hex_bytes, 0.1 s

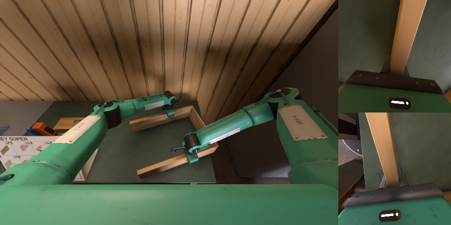R 109 704 229, 0 100 -1, -33 1 94, 22. L -5 711 539, -1 100 -1, 33 -1 -95, 22. Base. Head 0 50. Camera 1572, 0 77 64, 100 0 0

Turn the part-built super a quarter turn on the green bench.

75A8567FB80B806752FFE7BA7B08048007FE752FF5800800800800800
